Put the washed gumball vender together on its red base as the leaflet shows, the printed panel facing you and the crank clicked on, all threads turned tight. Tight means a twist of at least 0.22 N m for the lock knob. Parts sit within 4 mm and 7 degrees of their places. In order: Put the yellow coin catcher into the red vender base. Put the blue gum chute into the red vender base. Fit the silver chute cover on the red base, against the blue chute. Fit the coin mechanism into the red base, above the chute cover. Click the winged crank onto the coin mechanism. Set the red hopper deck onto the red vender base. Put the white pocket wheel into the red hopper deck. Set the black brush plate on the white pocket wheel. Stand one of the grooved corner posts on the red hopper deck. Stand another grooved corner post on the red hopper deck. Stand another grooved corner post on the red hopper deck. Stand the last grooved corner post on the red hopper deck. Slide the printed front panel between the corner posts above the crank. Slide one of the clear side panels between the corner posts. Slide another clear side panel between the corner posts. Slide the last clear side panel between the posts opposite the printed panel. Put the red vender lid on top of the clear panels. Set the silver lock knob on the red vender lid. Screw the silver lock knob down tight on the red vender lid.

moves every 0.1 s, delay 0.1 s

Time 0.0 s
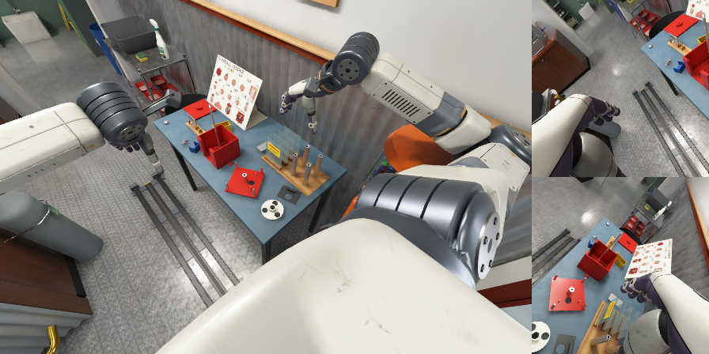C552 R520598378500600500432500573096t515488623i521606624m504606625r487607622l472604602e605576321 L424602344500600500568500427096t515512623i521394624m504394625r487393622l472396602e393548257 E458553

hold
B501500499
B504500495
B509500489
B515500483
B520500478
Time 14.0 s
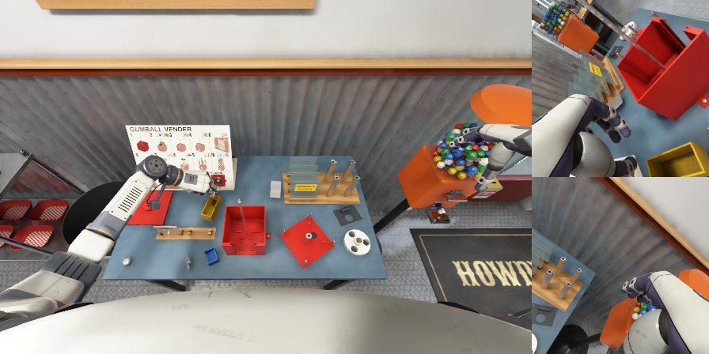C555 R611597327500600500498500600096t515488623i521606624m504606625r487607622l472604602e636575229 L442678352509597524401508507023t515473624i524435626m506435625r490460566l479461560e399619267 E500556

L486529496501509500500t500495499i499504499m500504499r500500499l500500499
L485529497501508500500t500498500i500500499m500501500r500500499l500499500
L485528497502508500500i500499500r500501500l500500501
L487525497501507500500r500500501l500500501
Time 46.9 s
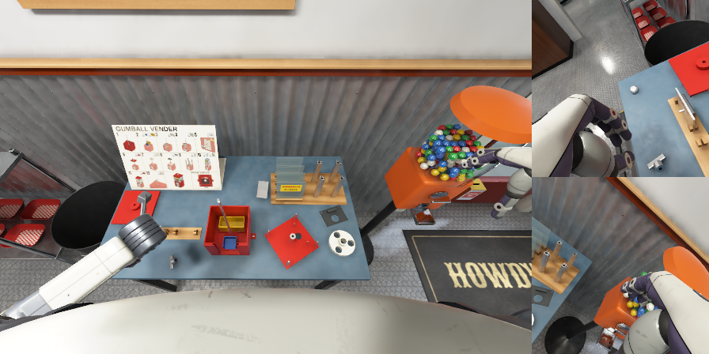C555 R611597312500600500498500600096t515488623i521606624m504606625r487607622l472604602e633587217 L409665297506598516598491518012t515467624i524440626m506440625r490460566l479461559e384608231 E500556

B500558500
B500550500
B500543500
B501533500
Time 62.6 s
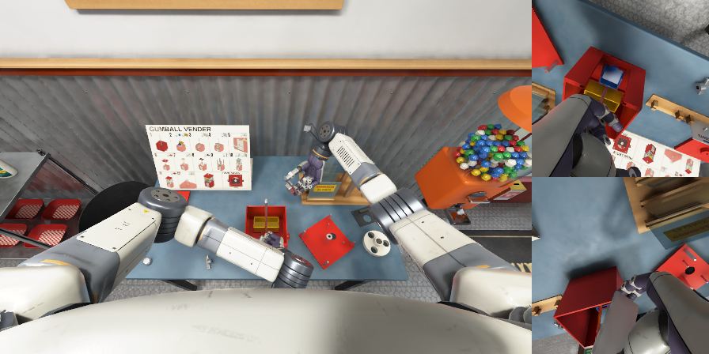C555 R521664354423532444536593504084t515498624i524596625m506597625r490543556l478542550e571610301 L488665304425526561456412484033t515486624i515420625m506456574r490460566l478460559e440610301 E500556

L524501509503520506500
Rt501514501 L522501510502520506500e514496502
L522501511503520506500e507503497
L525502516504520506500e503507494
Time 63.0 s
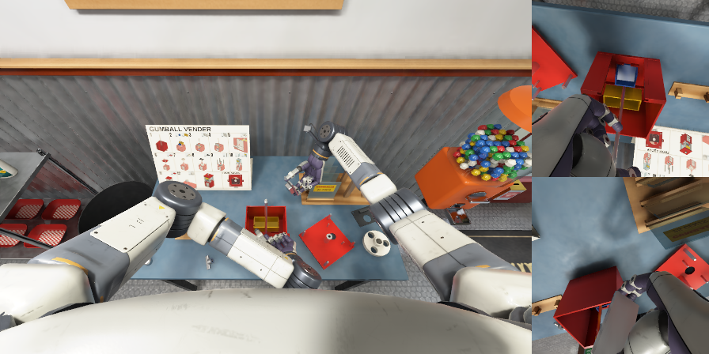C555 R521664354423532444536593504084t515498624i524596625m506597625r490543556l478542550e571610301 L497665309442517579461408491033t515486624i515420625m506456574r490460566l478460559e448608303 E500556

L530502521505520504500e503507494
L532501528506521502500e500504495
L530501532506521501500e495503497
L526501535507521501500e492500501
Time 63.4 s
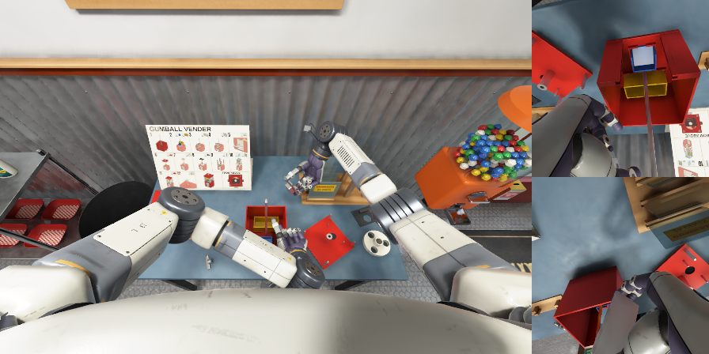C555 R521664354423532444536593504084t515498624i524596625m506597625r490543556l478542550e571610301 L510665318464509593464407495033t515486624i515420625m506456574r490460566l478460559e450610301 E500556

L523502536507520501500
L519502536506518501500e495490509
L514501535504513501500e492494505
L507500528502508500500e490498502
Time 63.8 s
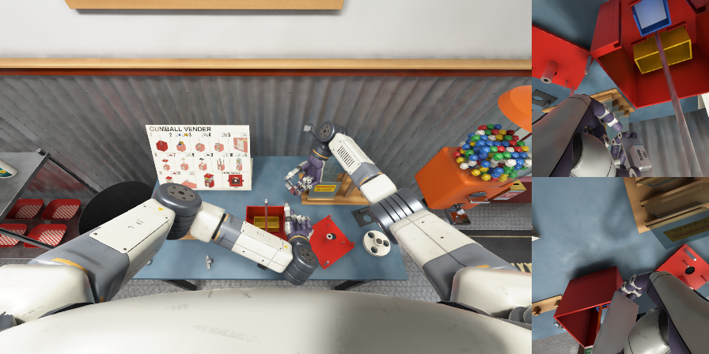C555 R521664354423532444536593504084t515498624i524596625m506597625r490543556l478542550e571610301 L519665332488500599465407496033t515486624i515420625m506456574r490460566l478460559e448609302 E500556

R500500500 L501500521
L499500512
hold
hold
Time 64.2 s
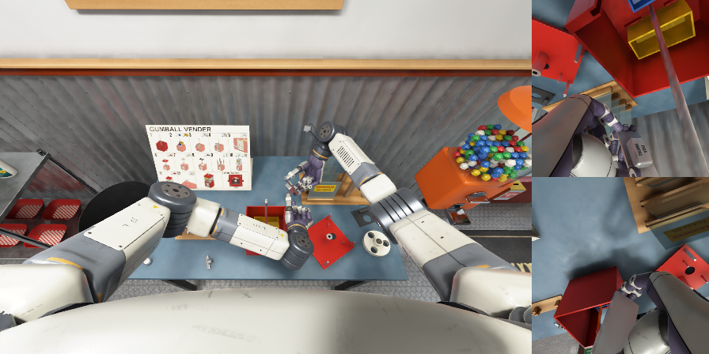C555 R521665354423532444536593504084t515498624i524596625m506597625r490543556l478542550e571610301 L520665339493499600464407496033t515486624i515420625m506456574r490460566l478460559e446608303 E500556

hold
hold
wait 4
L499501505
L499501510500499500500
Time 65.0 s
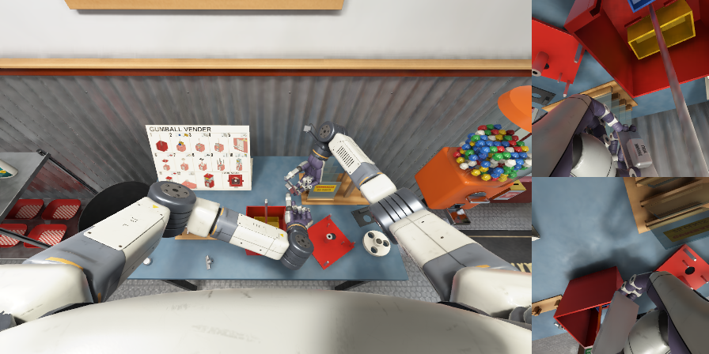C555 R521665354423532444536593504084t515498624i524596625m506597625r490543556l478542550e571610301 L520665339493499600464407496033t515486624i515420625m506456574r490460566l478460559e446608303 E500556

L499500515
L499500516
L499500516
Rt500513501i500490501 L499500514
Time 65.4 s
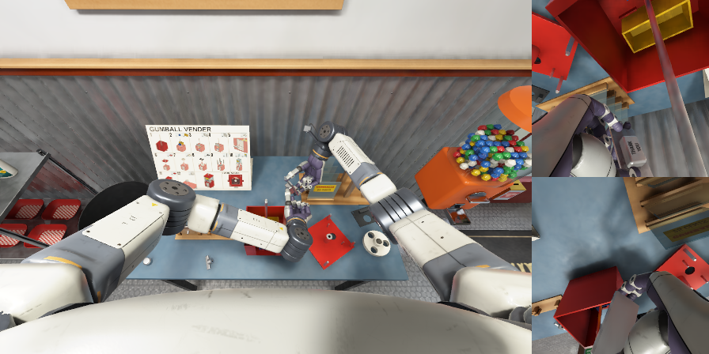C555 R521665354423532444536593504084t515498624i524596625m506597625r490543556l478542550e571610301 L519665344492499600464407496033t515486624i515420625m506456574r490460566l478460559e446607304 E500556

L499500511
L499500508
L500500505
hold
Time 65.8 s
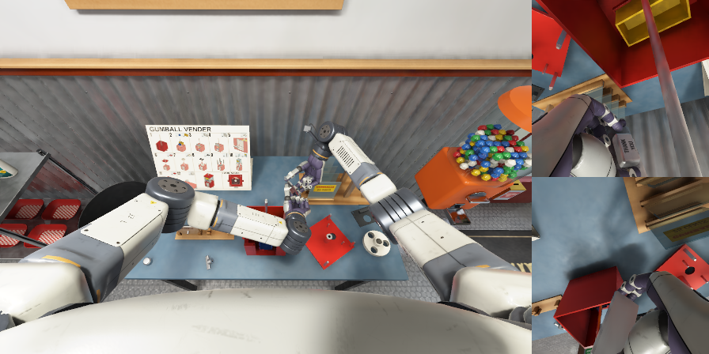C555 R521665354423532444536593504084t515497624i524596625m506596625r490543556l478542550e571610301 L519666349492499600464407496033t515486624i515420625m506456574r490460566l478460559e445606305 E500556

hold
Lt500494500i500505500
hold
Li500505500
Lt500496500i500505500
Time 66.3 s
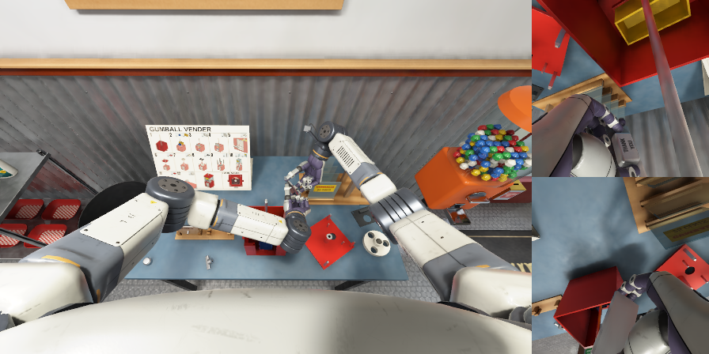C555 R521665354423532444536593504084t515497624i524596625m506596625r490543556l478542550e571610301 L519666349492499600464407496029t515484625i515422626m506456574r490460566l478460559e445606305 E500556

Lt500501500i500505500
Li500502500
Lt500494499i500506499m500500499
Lt500486497i501512497m500500497r500500497l501500498
Lt501482496i502517496
Lm500500497r500500497l501500497
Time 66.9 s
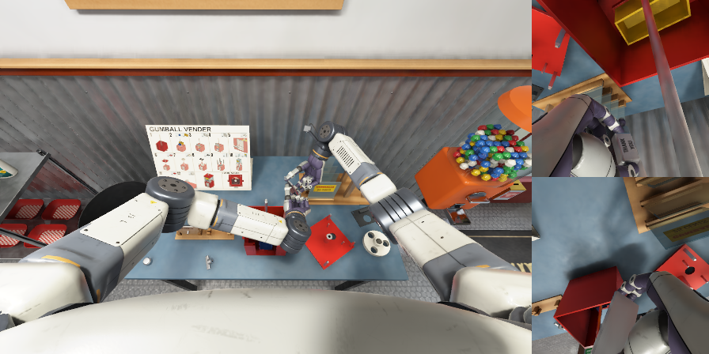C555 R521665354423532444536593504084t515497624i524596625m506596625r490543556l478542550e571610301 L519666349492499600464407496024t515480624i515428625m506456573r490460565l479460559e445606305 E500556

Lt501483497i502517496m500500497r500500497
Lm500500497r500500497l500500498
Lm500500497r500500497l500500498
hold
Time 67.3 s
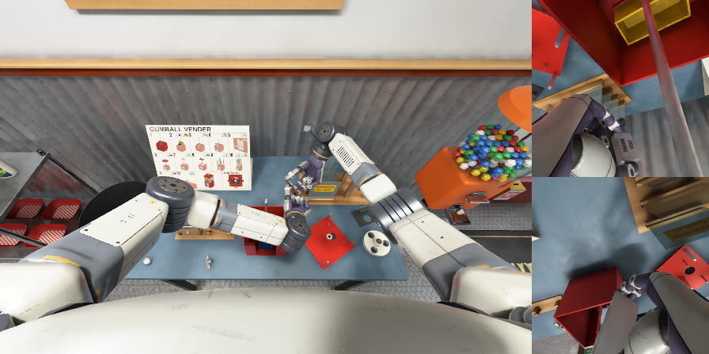C555 R521665354423532444536593504084t515497624i524596625m506596625r490543556l478542550e571610301 L519666349492499600464407496023t515480624i515428625m506456570r490460562l479460556e445606305 E500556

Rt501507501i499495501m500497500 Lm500500497r500499497l500499498
Rt499500500i500500501m500499500
Rt500498500i500502500m500502500 Lm500500497r500499498l500499498
Rt500496500i500504500m500504500
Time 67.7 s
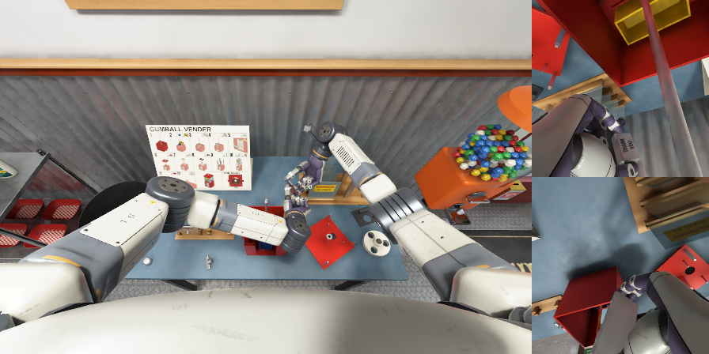C555 R521665354423532444536593504085t515496624i524596625m506597625r490543556l478542550e571610301 L519666349492499600464407496023t515480624i515428625m506456566r490459558l478459553e445606305 E500556

Rt500492499i500507500m500510500r500499502l500499501 Lm500499498r499499498l500499498
Rm500508500r500497503l501498505
Rt500496499i500504499m500504500r500498506l500499504
Rr500499504l501498504
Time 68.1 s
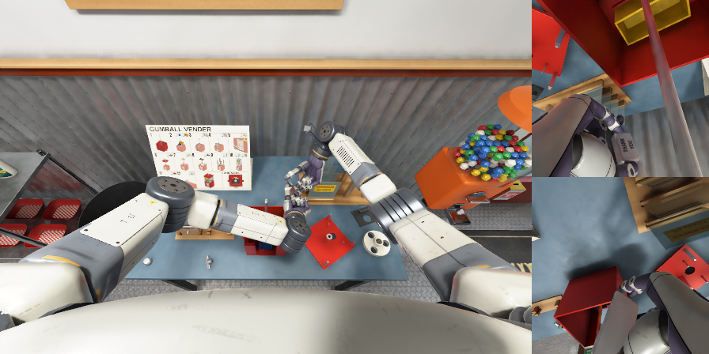C555 R521664354423532444536593504096t515489623i524604625m506606625r490541557l478541552e571610301 L519666349492499600464407496023t515479624i515428625m506455563r490458556l478458551e445606305 E500556

Rt500501500i499501500m500499500l500499504
Rr500500502l501499504
Rr500500502
Rr500500502
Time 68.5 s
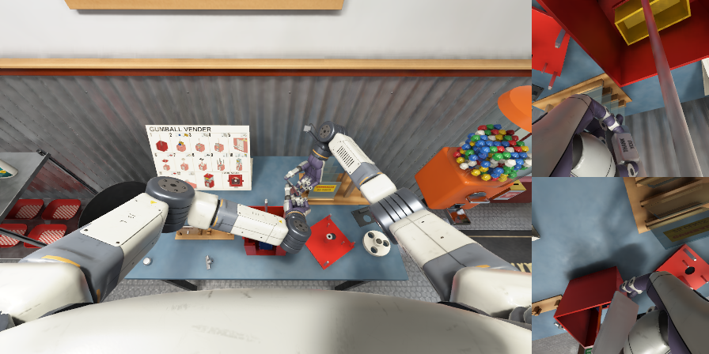C555 R521664354423532444536593504096t515489623i524605624m506605625r490540563l479539558e571610301 L519666349492499600464407496023t515479624i515428625m506455563r490458556l478458551e445606305 E500556

Rr500500502l500500501
Rr500500502
Rr500500502
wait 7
R505498504 L501500495497498498500
R511496507 L502500489494496496500
R519492511 L504500480489493493500
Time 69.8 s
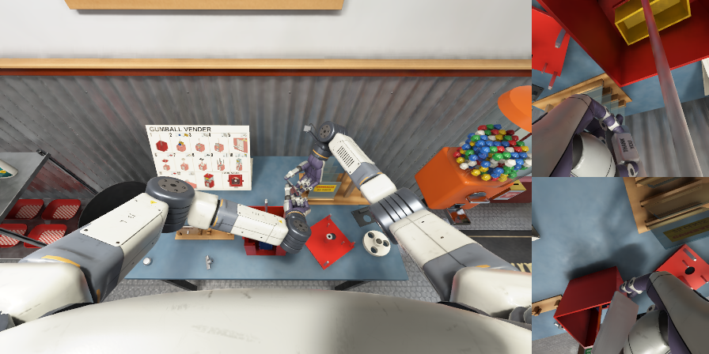C555 R521664354423532444536593504096t515489623i523605625m506605625r490540566l479539559e571609301 L519666349491500600464407497023t515479624i515428625m506455563r490458556l478458551e445606305 E500556

R522491510501500500500 L506500475486492490500
R522492501504495498500 L507500472485491489500
R518496487507491495500 L507500472485490489500e498507494
R513498474510487493500 L506500472484490489500e498507494
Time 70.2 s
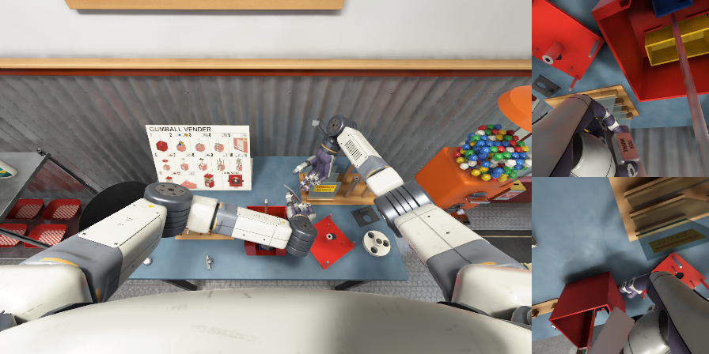C555 R529661358424533444536593506096t515489623i523605625m506605625r490540566l479539559e574606303 L521666340482518597453412508023t515479624i515428625m506455563r490458556l478458551e444608302 E500556

R512499467512485492500 L505500472484490488500e496507493
R511499463512484492500 L502500474484490488500
R510500463511485492500 L500500475484490488500
R510500463511485492500 L497500477484491489500
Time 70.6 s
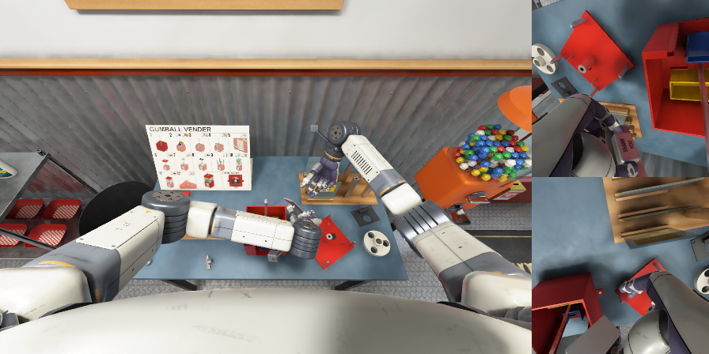C555 R535662346440549437542586527096t515489623i523605625m506605625r490540566l479539559e585612293 L522667329475541588438423518023t515479624i515428625m506455563r490458556l478458551e443611300 E500556

R510500464511485492500 L494500478485491488500
R509500463511484492500 L490501480488490486500
R507500463511485492500 L488501480491490484500
R505500462511484492500 L484501482492490482500
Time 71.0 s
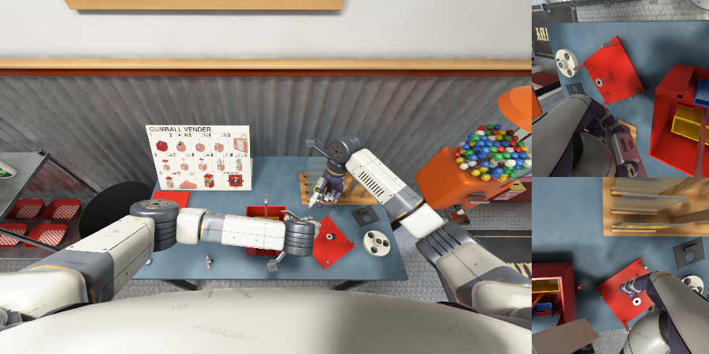C555 R539662332459565436544576548096t515489623i523605625m506605625r490540566l479539559e595614282 L521668320473561575424439523023t515479624i515428625m506455563r490458556l478458551e436615296 E500556

R504500463512485492500e523496479 L481501482493491482500
R501501462512484493500 L478502484493491482500
R499501463512485494500 L477502485493490482500
R497501462512485497500 L475502486493490482500
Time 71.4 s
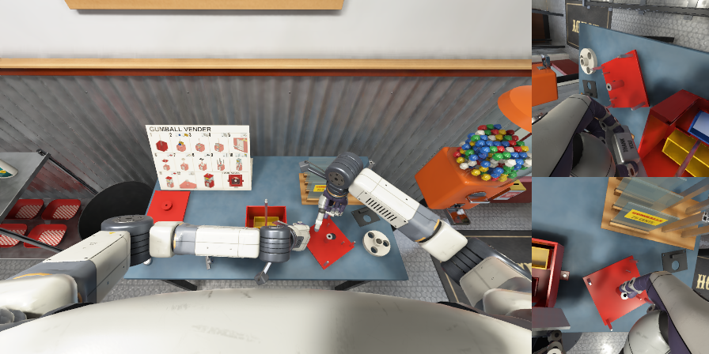C555 R542663318479578441539562568096t515489623i523605625m506605625r490540566l479539559e605613274 L514669313480573565410461517023t515480624i515428625m506455563r490458556l478458551e422618288 E500556

R496501462513485499500 L474502486493490482500
R494501461514485501500 L474503486493491482500
R491501462514485501500 L476503487493491482500
R489501462514485502500 L479506490495492485500
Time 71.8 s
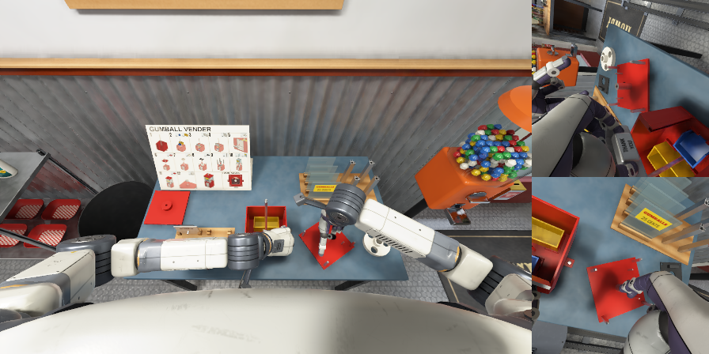C555 R542663306491587451527549583096t515489623i523605625m506605625r490540566l479539559e612611264 L506670308490582557402482508023t515480624i515428625m506455563r490458556l478458551e405618276 E500556

R487501462513485502500 L483509492496494490500
R486501461513485502500 L490512495498497495500
R486502461514485501500e507497477 L496512498
R486502462514485501500 L500508500
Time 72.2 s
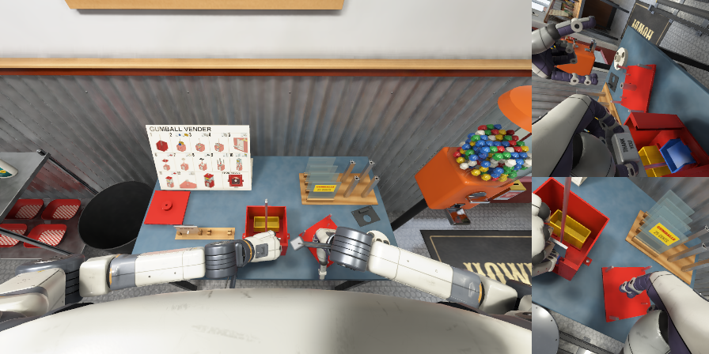C555 R537664290498595469506531595096t515489623i523605625m506605625r490540566l479539559e616610254 L499673303500587550400501499023t515480624i515428625m506455563r490458556l478458551e395616266 E500556

R486502463514485501500
R485502462514485502500
R486501463514485502500
R488501469511488501500
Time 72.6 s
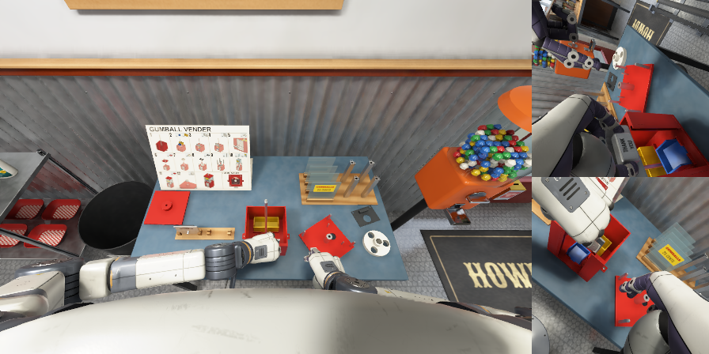C555 R532665276500599487486513598096t515489623i523605625m506605625r490540566l479539559e618609244 L499676303501586550400501499023t515480624i515428625m506455563r490458556l478458551e395617265 E500556

R492501477508491501500
R495501488505495501500
hold
hold
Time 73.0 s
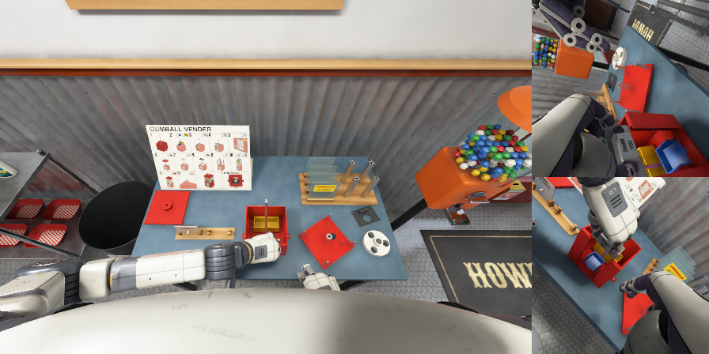C555 R528665267500600499473500596096t515489623i523605625m506605625r490540566l479539559e619609238 L499676303500586550400501499023t515480624i515428625m506455563r490458556l478458551e395617265 E500556

hold
hold
L500500500
L500501500
L500503501500501500500
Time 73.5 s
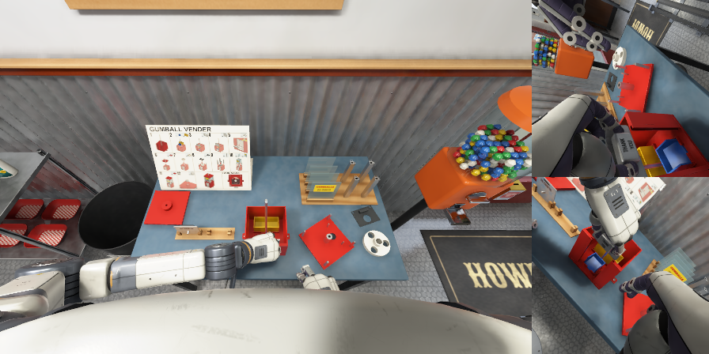C555 R528665267499600500473500596096t515489623i523605625m506605625r490540566l479539559e619609238 L499676303500586550400501499023t515480624i515428625m506455563r490458556l478458551e395617265 E500556

L499504501
L499504501
L499505500
L500505500
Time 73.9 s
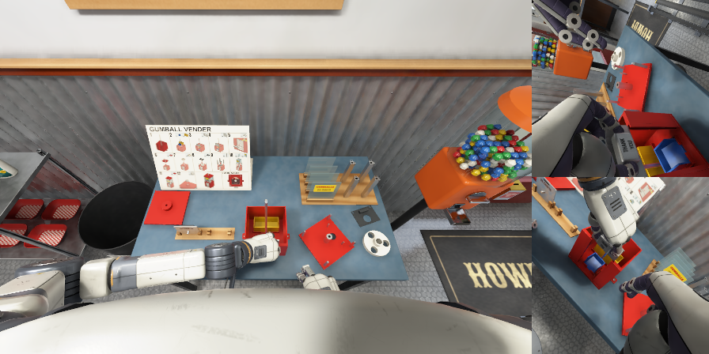C555 R528665267499600500473500596096t515489623i523605625m506605625r490540566l479539559e619609238 L498677303501586550400501500023t515480624i515428625m506455563r490458556l478458551e395617265 E500556

L500505500
L500504500
L500504500
hold
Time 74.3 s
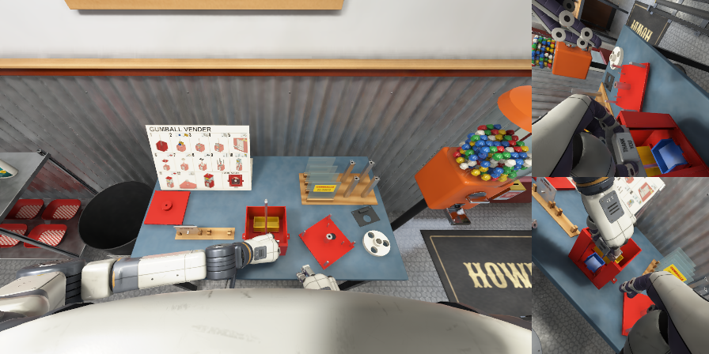C555 R528665267499600500473500596096t515489623i523605625m506605625r490540566l479539559e619609238 L498679303501586550400501500023t515479624i515428625m506455563r490458556l478458551e396617265 E500556

L500501500
hold
hold
L500506500
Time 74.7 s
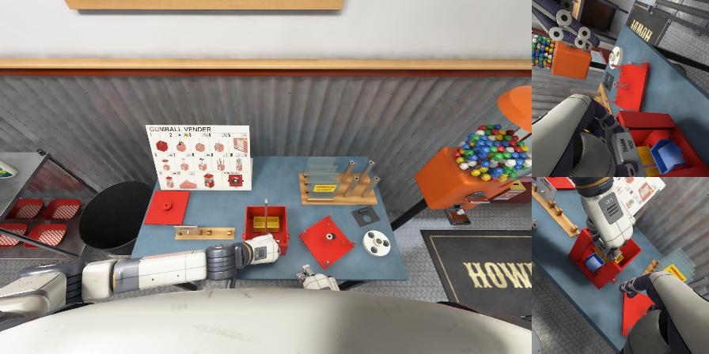C555 R528665267499600500473500596096t515489623i523605625m506605625r490540566l479539559e619609238 L498680303501586550400501500023t515479624i515428625m506455563r490458556l478458551e396617265 E500556

L500513500
L500523500
L500529500
L500535499
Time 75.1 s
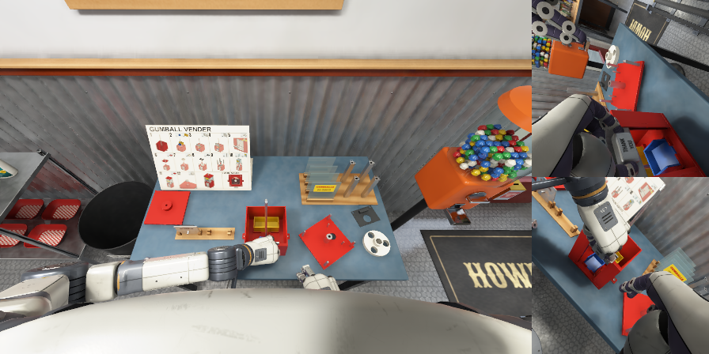C555 R528665267499600500473500596096t515489623i523605625m506605625r490540566l479539559e619609238 L498684304501586550400501500023t515479624i515428625m506455563r490458556l478458551e397619264 E500556

L500536500
L500536500
L500534500
L500529499
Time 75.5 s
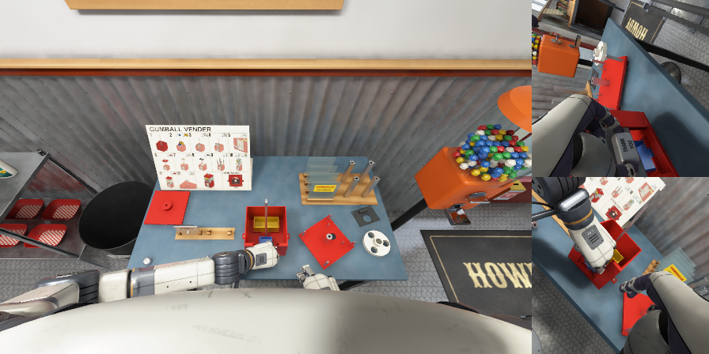C555 R528665267499600500473500596096t515489623i523605625m506605625r490540566l479539559e619609238 L498699304501586550400501500023t515480624i515428625m506455563r490458556l478458551e401623261 E500556

L499522499
L500514500
L500509500
hold
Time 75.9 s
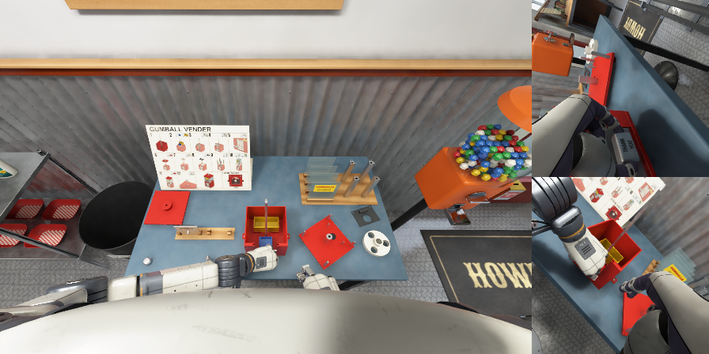C555 R528665267499600500473500596096t515489623i523605625m506605625r490540566l479539559e619609238 L498707303501586550400501500023t515480624i515428625m506455563r490458556l478458551e405625258 E500556

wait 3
Lt501487497i502513497r500499500
Lt500496499i500504499
Lt500501500i500499500r500501500
Lt500503500i500497500r500501500
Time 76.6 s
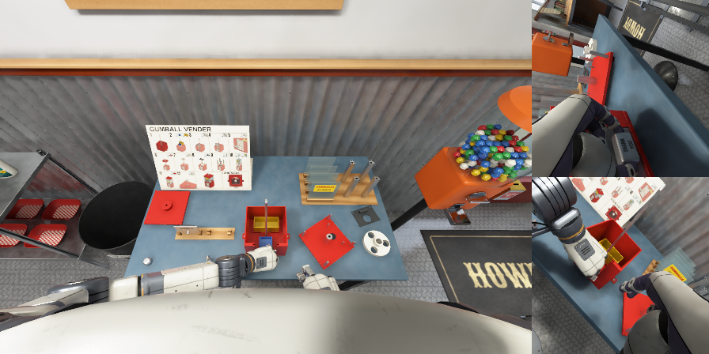C555 R528665267499600500473500596096t515489623i523605625m506605625r490540566l479539559e619609238 L498708303501586550400501500024t515480624i515428625m506455563r490458556l478458551e406626258 E500556

Lt500505500i500495500
Lt500507500i500493500m500501505r500500503l500502504
Lt500504500i500495500m500502507r500501504l500501503
Lm500501507r500501507l501502506
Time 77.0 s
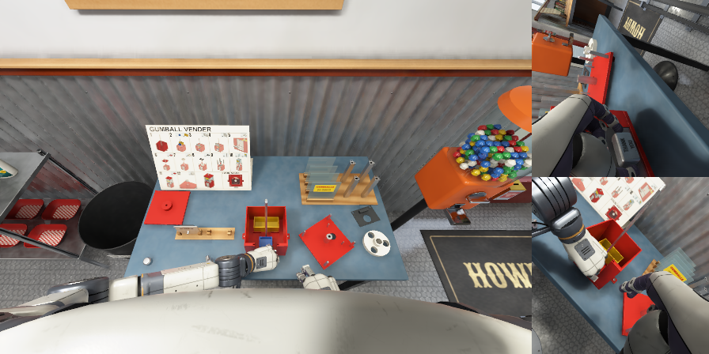C555 R528665267499600500473500596096t515489623i523605625m506605625r490540566l479539559e619609238 L499708303501586550400501500031t515485624i515422625m506456564r490459557l478459552e406626258 E500556

Lm500500506
Lr500501503l500500503
Lr500500502l500500502
Lt499502500m500500501r500500502
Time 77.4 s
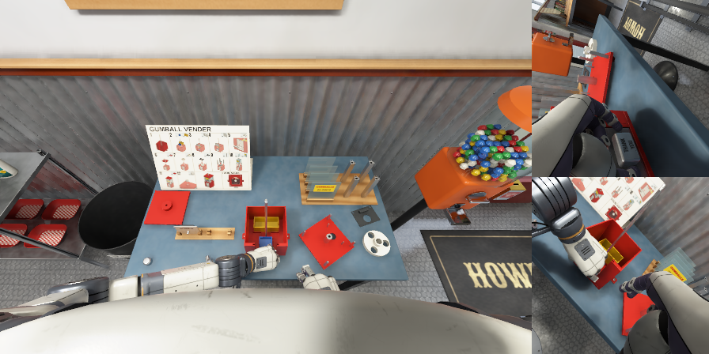C555 R528665267499600500473500596096t515489623i523605625m506605625r490540566l479539559e619609238 L498708303501586550400501500033t515486624i515420625m506457572r490460563l479461557e406626258 E500556

hold
Ll501500501
L500498499r500500501
L499493496
L499487492
L499480488e488495499
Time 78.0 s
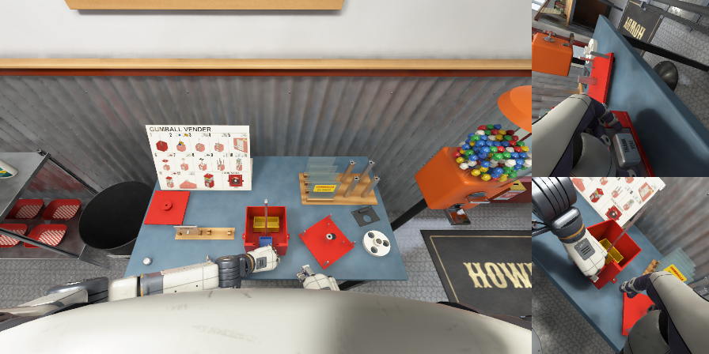C555 R528665267499600500473500596096t515489623i523605625m506605625r490540566l479539559e619609238 L498707303501586550400501500034t515487624i515420625m506457574r490460566l479461559e405626258 E500556

L500479487t500499500
L500481489
L500488493
hold
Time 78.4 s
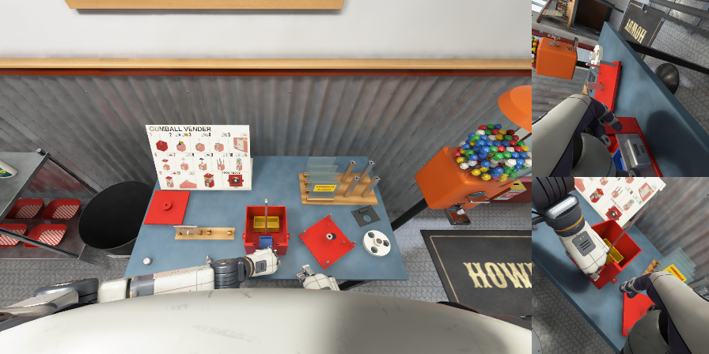C555 R528665267499600500473500596096t515489623i523605625m506605625r490540566l479539559e619609238 L498699299501586550400501500034t515487624i515420625m506457574r490460566l479461559e401624257 E500556

hold
hold
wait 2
Lt500503501i501496501m500500505
Lt500510501i503489501m499498521
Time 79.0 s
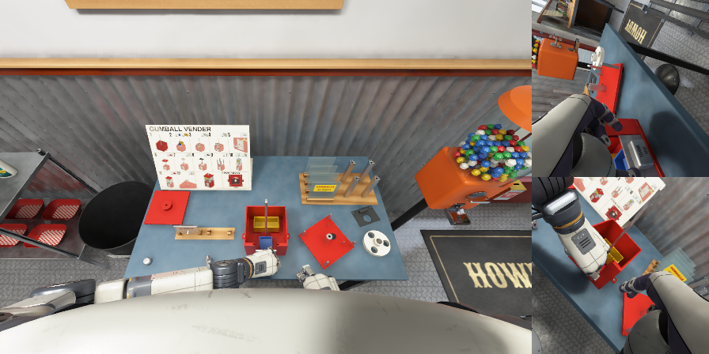C555 R528665267499600500473500596096t515489623i523605625m506605625r490540566l479539559e619609238 L498698298501586550400501500034t515487624i515420625m506457574r490460566l479461559e401623256 E500556

Lt500519500i505480500m498477542
Lt500521498i506480498m500445544
Li506487498m501447528
Lm502462508
